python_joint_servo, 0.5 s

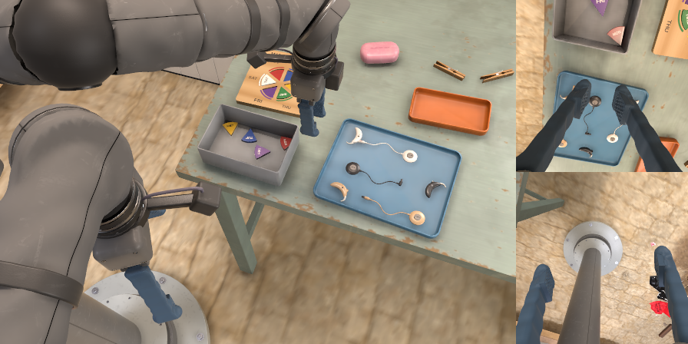R joints 108 19 -89 107 -108 112 -149, 416 0 300, 0 0 -100, 36 -93 0, 124. L joints 115 -20 135 85 40 71 100, 588 335 143, 0 0 -100, 23 97 0, 28. Camera 618 -165 858, -14 47 -87, 99 12 -10
right.servo_j([1.893, 0.334, -1.549, 1.870, -1.880, 1.954, -2.599])
right.gripper.move(0.124)
left.servo_j([2.008, -0.351, 2.352, 1.489, 0.697, 1.234, 1.747])
left.gripper.move(0.028)

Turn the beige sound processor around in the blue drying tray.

left.servo_j([1.865, -0.374, 2.378, 1.279, 0.708, 1.210, 1.737])
